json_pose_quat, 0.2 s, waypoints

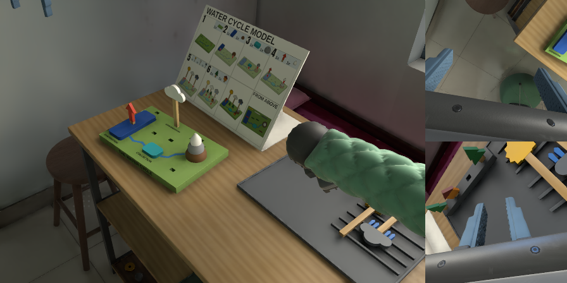R 870 -353 116, 60 -23 -77, -72 -58 -39, 27. L 875 522 337, 0 0 -100, 0 -100 0, 110. Camera 123 -431 776, 69 36 -63, 47 -88 0
{"right": {"position": [0.870, -0.353, 0.116], "rotation": [0.049, -0.821, 0.457, -0.338], "gripper": 0.027}, "left": {"position": [0.875, 0.522, 0.337], "rotation": [0.000, -1.000, 0.000, 0.001], "gripper": 0.110}}

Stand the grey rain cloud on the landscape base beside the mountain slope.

{"right": {"position": [0.866, -0.414, 0.106], "rotation": [-0.007, -0.879, 0.335, -0.340]}}
